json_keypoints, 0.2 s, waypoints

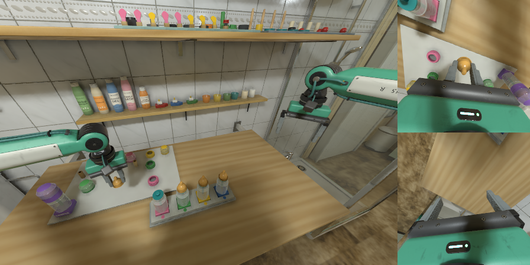R 581 -363 1168, 0 0 -100, 47 88 0, 110. L 460 327 1018, 0 1 -100, -50 87 1, 30. Base. Camera 144 2 1458, 83 2 -55, 3 -100 0
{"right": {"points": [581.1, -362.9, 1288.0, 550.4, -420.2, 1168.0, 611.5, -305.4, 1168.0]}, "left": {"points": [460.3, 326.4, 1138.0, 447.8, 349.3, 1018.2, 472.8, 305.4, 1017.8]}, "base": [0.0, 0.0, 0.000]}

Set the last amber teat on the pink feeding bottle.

{"right": {"points": [581.0, -362.8, 1287.9, 550.3, -420.1, 1167.9, 611.4, -305.3, 1167.9]}, "left": {"points": [450.9, 276.8, 1146.1, 441.8, 294.9, 1026.1, 459.9, 258.5, 1026.2]}, "base": [0.2, 0.0, 0.000]}
